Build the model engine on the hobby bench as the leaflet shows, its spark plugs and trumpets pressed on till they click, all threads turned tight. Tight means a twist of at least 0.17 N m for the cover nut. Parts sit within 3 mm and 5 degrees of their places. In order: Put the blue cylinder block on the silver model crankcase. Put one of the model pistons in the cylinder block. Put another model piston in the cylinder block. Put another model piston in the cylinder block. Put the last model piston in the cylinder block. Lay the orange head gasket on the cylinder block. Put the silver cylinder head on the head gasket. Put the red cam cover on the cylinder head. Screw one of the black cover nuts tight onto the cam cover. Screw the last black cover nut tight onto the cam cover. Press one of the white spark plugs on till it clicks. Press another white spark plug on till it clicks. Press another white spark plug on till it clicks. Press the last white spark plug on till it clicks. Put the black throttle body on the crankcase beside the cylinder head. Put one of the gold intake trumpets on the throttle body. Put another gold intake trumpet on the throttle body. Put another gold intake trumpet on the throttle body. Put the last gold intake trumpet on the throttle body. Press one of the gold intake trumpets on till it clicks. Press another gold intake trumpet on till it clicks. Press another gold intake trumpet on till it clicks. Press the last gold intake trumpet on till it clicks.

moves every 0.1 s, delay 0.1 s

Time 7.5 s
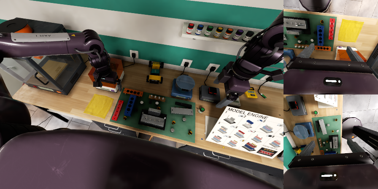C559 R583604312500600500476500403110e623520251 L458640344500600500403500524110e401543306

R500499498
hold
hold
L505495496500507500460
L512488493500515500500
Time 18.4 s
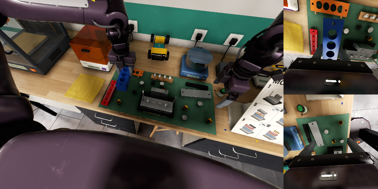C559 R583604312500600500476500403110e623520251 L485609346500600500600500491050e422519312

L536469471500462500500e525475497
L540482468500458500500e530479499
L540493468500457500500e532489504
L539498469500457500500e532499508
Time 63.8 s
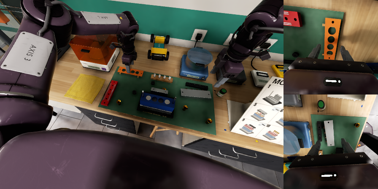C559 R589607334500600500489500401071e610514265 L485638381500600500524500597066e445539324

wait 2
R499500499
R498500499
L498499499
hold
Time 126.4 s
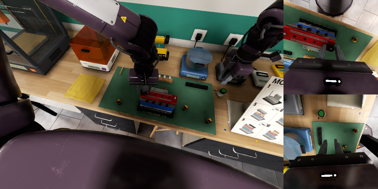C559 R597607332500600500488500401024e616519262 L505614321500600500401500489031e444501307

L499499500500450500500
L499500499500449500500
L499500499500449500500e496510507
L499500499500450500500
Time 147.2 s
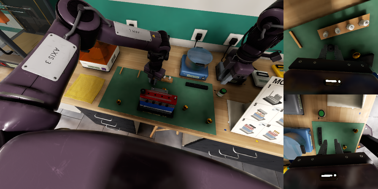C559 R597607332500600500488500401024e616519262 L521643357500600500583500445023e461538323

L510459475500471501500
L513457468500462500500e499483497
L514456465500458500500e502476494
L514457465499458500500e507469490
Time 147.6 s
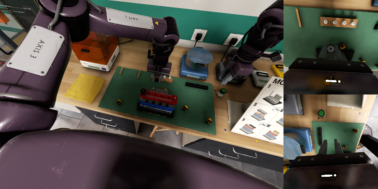C559 R597607332500600500488500401024e616519262 L526625345500600501599500489023e459529322

L514460465499457500500e511465486
L515465464499457500500e512468485
L514476464499457500500e512479488
L515486465499457500500e514488491
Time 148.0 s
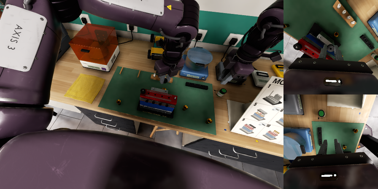C559 R597607332500600500488500401024e616519262 L533609330500600500586500551023e463516316

L514494466500457500500e515496495
L513498467500459500500e514502498
L511500472500467500500e513500496
L507500480500476500500e510498496
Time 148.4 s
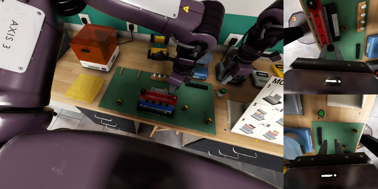C559 R597607332500600500488500401024e615519262 L539607316500600500540500592023e469515314

L503503489500487500500e506501499
L500506496499495499500e503505502
L499505499
hold
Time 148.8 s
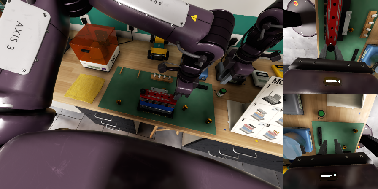C559 R597607332500600500488500401024e615519262 L541608312500600500524500597023e470515314

hold
hold
hold
hold
hold
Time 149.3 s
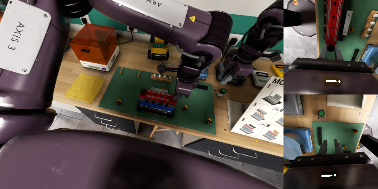C559 R597607332500600500488500401024e615519262 L541609312500600500524500597023e470515314

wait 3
L499501499501500500500
L499502499
L499503499
L498504499
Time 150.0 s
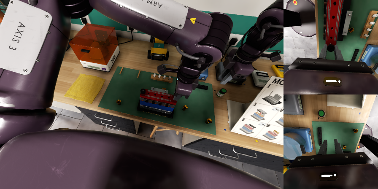C559 R597607332500600500488500401024e615519262 L541610312500600500524500597023e470516314

L498504499
L499504499
hold
hold
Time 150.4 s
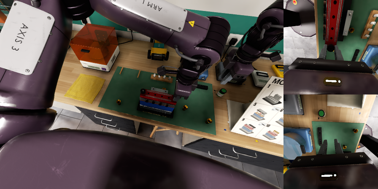C559 R597607332500600500488500401024e615519262 L541611312500600500524500597023e471517314

L498500499
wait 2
L498503499500501501500
L499506499
L499505499500500500500
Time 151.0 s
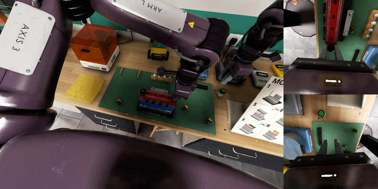C559 R597607332500600500488500401024e615519262 L541612312500600501525500597023e471517315

L498503500500502500500
L498501500500513500500
L498500499500526500500
L498500499500538500500e504490493
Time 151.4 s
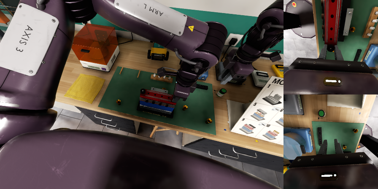C559 R597607332500600500488500401024e615519262 L541614312500600500538500593023e471517314

L498500499500546500500
L498500499500550500500
L498500499500550501500e506487490
L498500499500550501500
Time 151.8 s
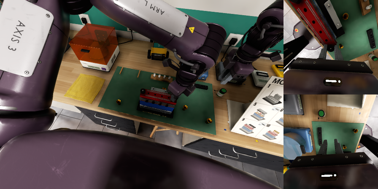C559 R597607332500600500488500401024e615519262 L541614312500600500588500547023e473511310

L498500499500550500500
L498500499500550500500e507487488
L498500499500551501500
L498500499500550501500
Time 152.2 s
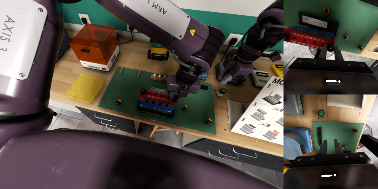C559 R597607332500600500488500401024e615519262 L541614312500600500596500473023e475505305

L498500499500550501500
L498500499500550501500e509489485
L498500499500550501500e507493489
L498500499500550500500
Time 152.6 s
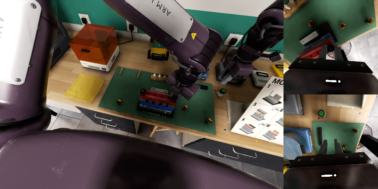C559 R597607332500600500488500401024e615519262 L541614312500600500551500414023e477500300

L499500499500550500500e503500498
L499500499500550501500e502503502
L499499499500550501500e503502501
L499499499500550500500e502501500
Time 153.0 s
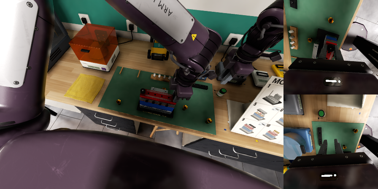C559 R597607332500600500488500401024e615519262 L541614312500600500477500403023e478499299

L499499499500550500500e501502501
L499499499500551500500e502501500
L499499499500550500500e502501500
L498499499500550500500e502502501
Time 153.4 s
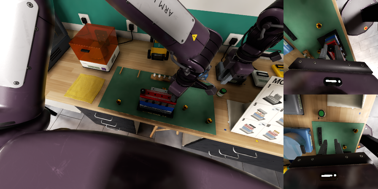C559 R597607332500600500488500401024e615519262 L541614312500600501416500446023e478499299

L498499499500549501500e502501500
L498499499500542501500
L498499499500533500500
L498499499500519500500
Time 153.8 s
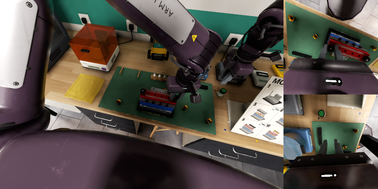C559 R597607332500600500488500401024e615519262 L541614312500600501400500510023e478498297

L498499499500507501490
hold
hold
hold
hold
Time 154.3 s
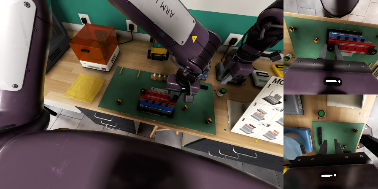C559 R597607332500600500488500401024e615519262 L541614312500600501402500521023e479498296

hold
hold
L498499499500499500510
L498499499500499500508
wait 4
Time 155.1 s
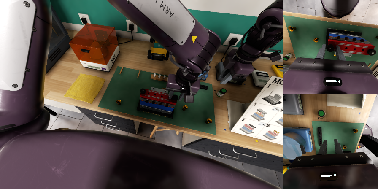C559 R597607332500600500488500401024e615519262 L541614312500600501402500521032e479498297

L500500499500493500500
L499500499500480500500
L499499500500467500500
L499499500500457499500
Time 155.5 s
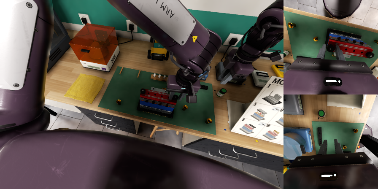C559 R597607332500600500488500401024e615519262 L541614312499600501400499500031e478500299

L499499499500451499500
L498499499500450500500
L499500499500450500500
L499500499501449500500
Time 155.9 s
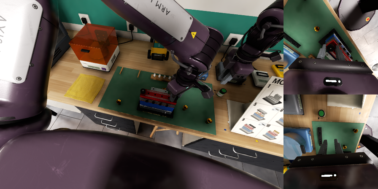C559 R597607332500600500488500401024e615519262 L541614312500600500425500433031e475505305

L499499499501449500500
L499499499500450499500e497512510
L499499499500449499500
L498500499500449500500
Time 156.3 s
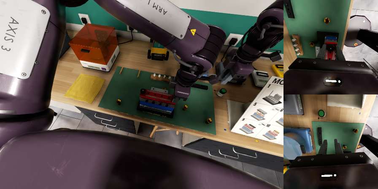C559 R597607332500600500488500401024e615519262 L541614312500600500493500400031e473511310

L499500499501449500500
L499499499501450500500
L499499499500450500500
L499500499500449499500
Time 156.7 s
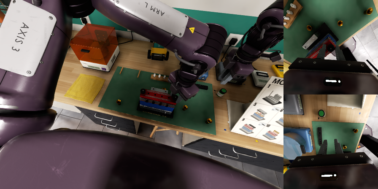C559 R597607332500600500488500401024e615519262 L541614312499600501565501424031e472517314

L499500499501449500500e499512506
L498499499501449500500e502502500
L499499499500450500500e501501500
L499499499500450499500e501500500
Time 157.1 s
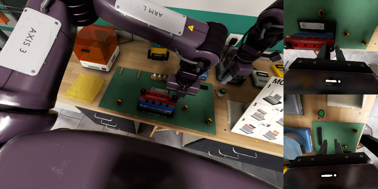C559 R597607332500600500488500401024e615519262 L541614312499600501600501491031e471520316

L499500499500449499500e501501500
L499500499500449500500e502500499
L499499499500449500500e502502500
L499499499501449500500e502499499
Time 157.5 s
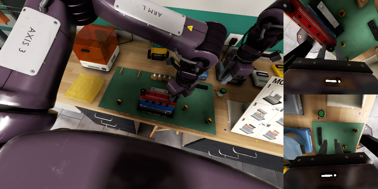C559 R597607332500600500488500401024e615519262 L541614312500600500578500563031e471520316

L499499499500450500500e500502501
L499499499500450499500e501500500
L498500500500449499500e501501500
L498500499500449500500e502500499
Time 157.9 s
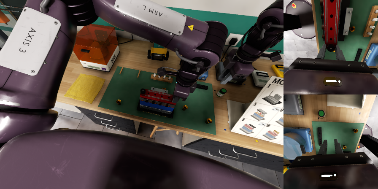C559 R597607332500600500488500401024e615519262 L541614312500600501512499599031e471520316

L499499499500454500500e502501500
L499499499501461500500
L499499499500474500500
L499500500500488500500
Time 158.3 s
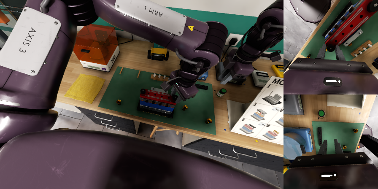C559 R597607332500600500488500401024e615519262 L541614312499600501450499587031e471521316

hold
hold
L499499498500501499484
hold
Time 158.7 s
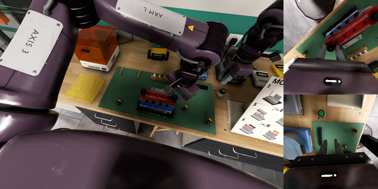C559 R597607332500600500488500401024e615519262 L541614312499600501445499584031e471521316

L498499499500500500500
hold
hold
hold
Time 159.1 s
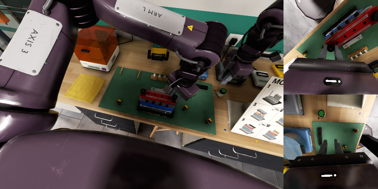C559 R597607332500600500488500401024e615519262 L541614312500600501445499584023e471521316

L499499499500507500500
L499499499500520500500
L499499499500534500500e503490494
L499499499500545500500
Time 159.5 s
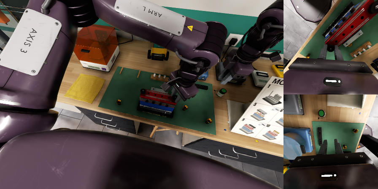C559 R597607332500600500488500401024e616519262 L541614312500600501472499596023e471519315

L499499499500551501500
L499499499500553501500e505485491
L499499499500554500500
L499499499500554500500
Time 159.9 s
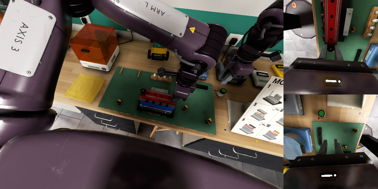C559 R597607332500600500488500401024e615519262 L541614312500600501548500587023e473513312

L499499499500554500500e505486489
L499499499500553500500
L499499499500553501500
L498499499500553501500e507487487
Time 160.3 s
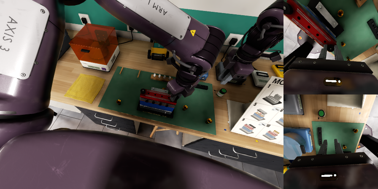C559 R597607332500600500488500401024e615519262 L541614312500600501597500525023e475507307

L498499499500553500500
L498499499500554500490
L498499499500554501500e510488484
L498499499500553501500e508492489
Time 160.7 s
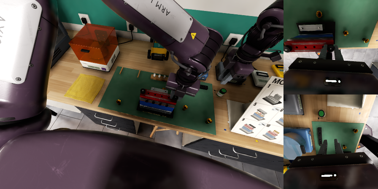C559 R597607332500600500488500401024e615519262 L541614312500600501584500446023e477501301

L498499499500553501500
L498499499500553501500e504499497
L498499499500554501500e501503502
L498499499500554501500e501503502
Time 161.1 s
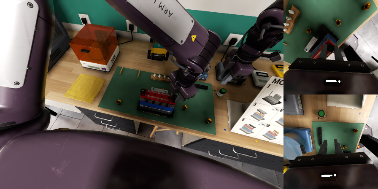C559 R597607332500600500488500401024e615519262 L541614312500600501519500402023e477500299

L498499499500553501500e502501500
L498499499500553501500e502501500
L498499499500554501500e501502501
L498499499500554500500e501502501
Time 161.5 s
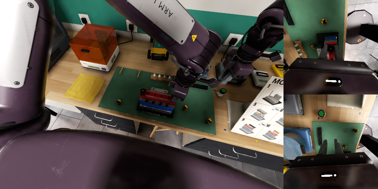C559 R597607332500600500488500401024e615519262 L541614312500600501442500419023e478500299

L498498499500553500500e502501500
L498498499500553501500e502502501
L498498499500554501500
L498498499500554501500
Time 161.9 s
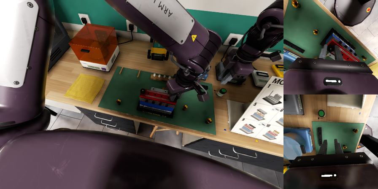C559 R597607332500600500488500401024e615519262 L541614312500600501401500486023e478499298

L498498499500548501500
L498498499500539501500
L498498499500527501500
L498498499500512501500
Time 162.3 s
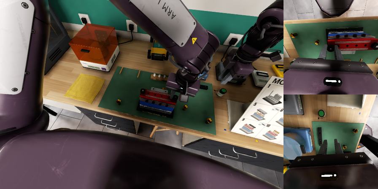C559 R597607332500600500488500401024e615519262 L541614312500600501410500544023e481496293

hold
hold
L498498499500500500510
L498498499500500500508
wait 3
